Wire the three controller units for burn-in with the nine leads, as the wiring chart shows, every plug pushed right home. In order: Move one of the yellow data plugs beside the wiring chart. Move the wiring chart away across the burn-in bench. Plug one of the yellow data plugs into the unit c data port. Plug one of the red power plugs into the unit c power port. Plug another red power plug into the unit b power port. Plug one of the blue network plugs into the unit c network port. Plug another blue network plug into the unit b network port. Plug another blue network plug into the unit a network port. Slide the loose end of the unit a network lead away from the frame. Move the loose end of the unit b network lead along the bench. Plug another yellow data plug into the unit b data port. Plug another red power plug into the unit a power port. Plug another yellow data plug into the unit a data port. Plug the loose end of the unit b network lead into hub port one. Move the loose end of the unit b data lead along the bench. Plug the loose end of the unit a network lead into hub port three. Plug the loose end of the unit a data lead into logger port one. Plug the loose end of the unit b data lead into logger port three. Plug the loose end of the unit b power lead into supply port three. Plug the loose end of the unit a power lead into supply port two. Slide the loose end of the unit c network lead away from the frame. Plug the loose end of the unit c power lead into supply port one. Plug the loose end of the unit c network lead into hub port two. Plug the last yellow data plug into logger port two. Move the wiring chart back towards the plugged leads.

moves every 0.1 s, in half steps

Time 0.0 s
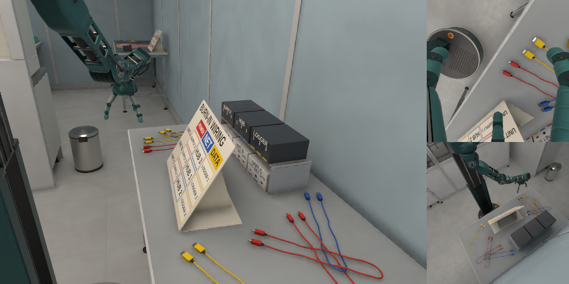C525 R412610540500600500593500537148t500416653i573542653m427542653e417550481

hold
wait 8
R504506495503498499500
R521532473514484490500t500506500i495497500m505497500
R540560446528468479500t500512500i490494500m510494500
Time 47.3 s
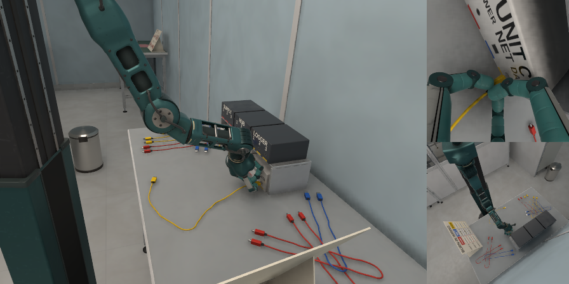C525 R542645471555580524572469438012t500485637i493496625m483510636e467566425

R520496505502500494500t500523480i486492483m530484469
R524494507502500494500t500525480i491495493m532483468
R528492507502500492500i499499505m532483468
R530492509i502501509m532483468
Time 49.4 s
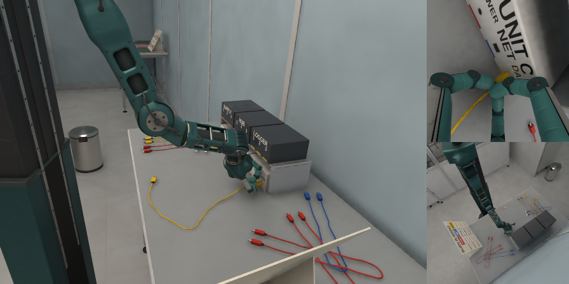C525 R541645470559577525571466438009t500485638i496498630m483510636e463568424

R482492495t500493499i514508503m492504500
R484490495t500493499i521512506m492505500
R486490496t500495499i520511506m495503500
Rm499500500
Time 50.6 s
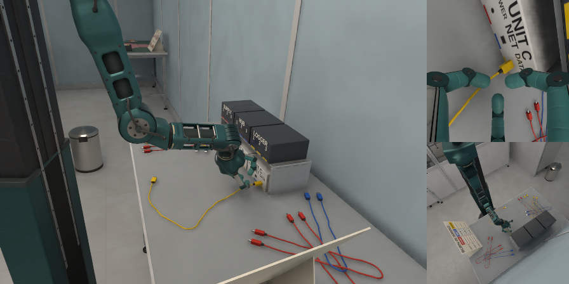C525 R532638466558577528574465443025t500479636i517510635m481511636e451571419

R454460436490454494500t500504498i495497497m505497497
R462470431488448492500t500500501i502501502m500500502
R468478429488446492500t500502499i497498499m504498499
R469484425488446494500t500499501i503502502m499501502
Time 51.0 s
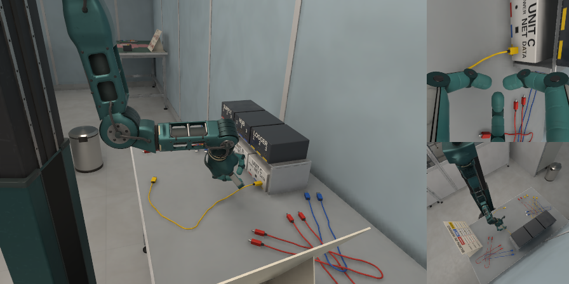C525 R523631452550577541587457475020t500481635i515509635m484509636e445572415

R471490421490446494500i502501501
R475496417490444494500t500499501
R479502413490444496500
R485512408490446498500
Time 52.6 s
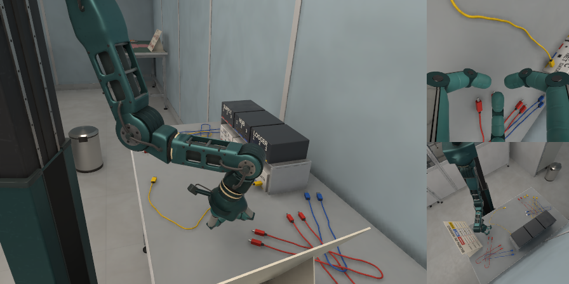C525 R516634413510582556573455552022t500481636i517510636m483510636e461569407

B545501529
R512506504 B555502535
R512506504500498502500 B558502536
B555502533
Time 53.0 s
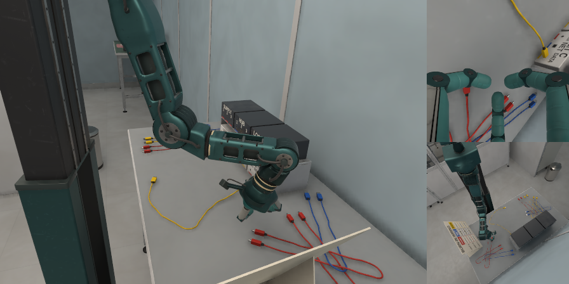C525 R537635423505582557568456558022t500481636i517510636m483510636e482569413

B546502527
B533501520
R490494497 B516501509
hold
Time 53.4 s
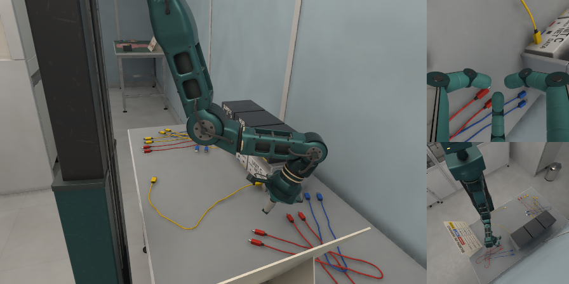C525 R552635432500582557564456563022t500481636i517510636m483510636e497569418

hold
hold
hold
hold
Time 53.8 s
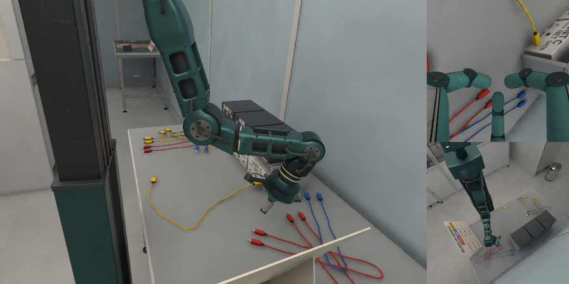C525 R550634431501582557564456562022t500481636i517510636m483510636e496569418

hold
hold
hold
R496488479499480506500 B500500500
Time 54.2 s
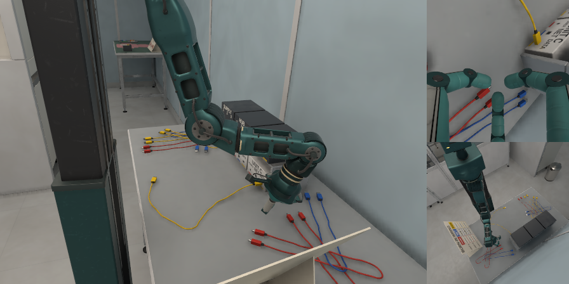C525 R550635431501582557564456562022t500481636i517510636m483510636e496569417

R497480459499460512500
R495480451496450514500
R487490452496448514500
R483500456495448511500
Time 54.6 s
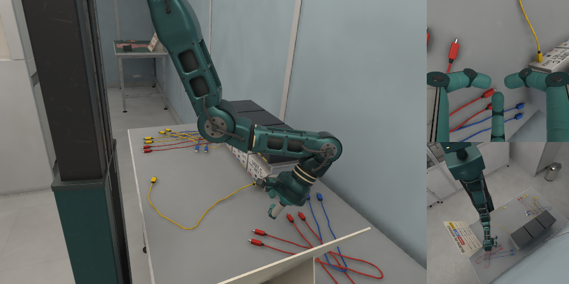C525 R548631422476582552545462581022t500481636i517510636m483510636e505566416

R479508457495448509500
R482520464493448509500
R487532468493448507500
R495544473493448507500
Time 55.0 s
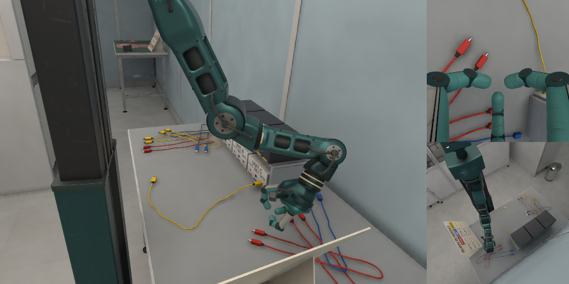C525 R544635413454581536514467593022t500481636i517510636m483510636e510564416

R501550476491452505500
R502534486494470503500
hold
hold
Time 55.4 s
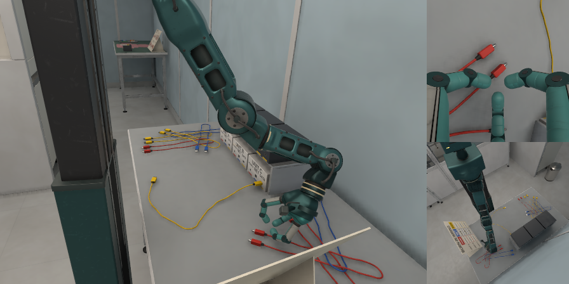C525 R544642409444580521493470595022t500481636i517510636m483510636e515561418

R500498500500500498500
hold
hold
R491518505
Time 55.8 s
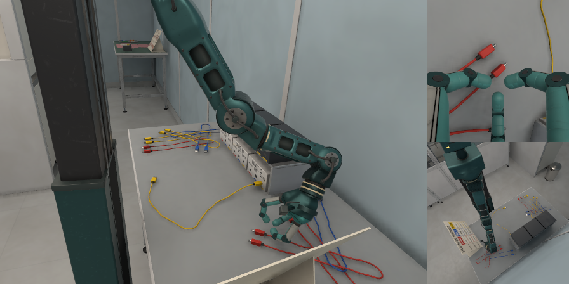C525 R544642409445581521493470595022t500481636i517510636m483510636e515561418

R483534510
R479536512498500500500
R481528510
R483520508
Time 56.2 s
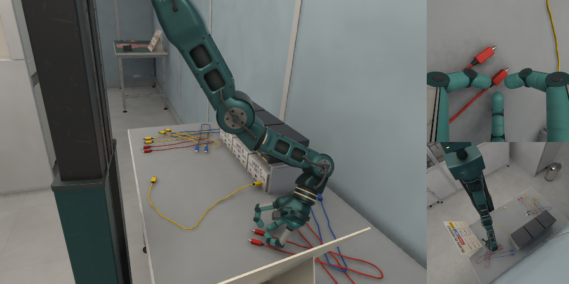C525 R540648411445581520493471596022t500481636i517510636m483510636e514562419

R485514506
R492508503
hold
hold
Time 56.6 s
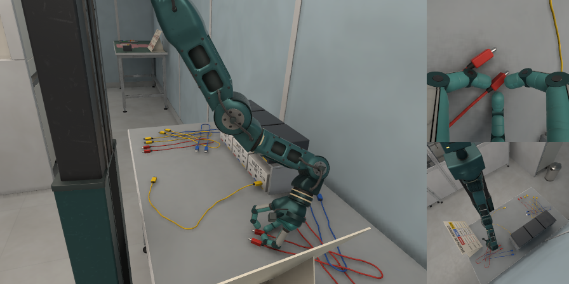C525 R539650412446581520493471596022t500481636i517510636m484509636e513562419

Rt500503501i498499501m502499501
Rt500505500i496498500m503498500
Rt500505500
Rt500505500i495497500m504498500
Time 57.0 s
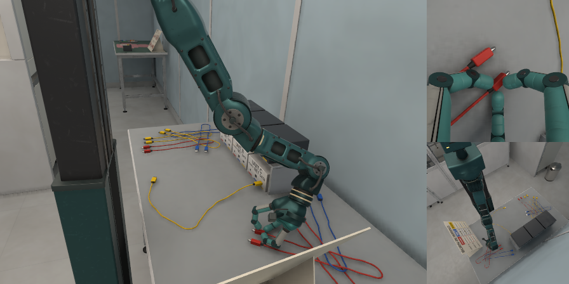C525 R539650412446582521493471595016t500485636i514508636m485509636e513562419

Rt500504500i496498500m504498500
Rt500501500i496498500
Rt500499499i495497500m499500500
hold
